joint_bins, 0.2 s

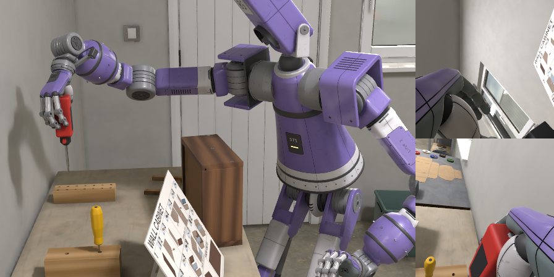R joints 103 55 -42 66 87 -85 -4, 596 -367 395, -4 26 -96, 96 27 4, 31, tips -6 22 120, 24 63 124, 6 73 126, -15 67 122. L joints 4 44 -37 90 -117 -74 142, 385 298 62, 96 15 -25, -26 10 -96, 34, tips 15 -22 124, 21 -71 125, 4 -72 126, -13 -72 121. Torso joints 447. Base. Camera 1471 853 791, -73 -61 -29, -64 77 -1

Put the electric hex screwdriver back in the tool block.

128 128 128 128 128 128 128 44 128 128 128 128 128 128 128 128 128 128 128 128 128 128 128 128 128 128 128 92 128 128 128 128 128 128 128 128 128 128 128 128 128 153 152 128
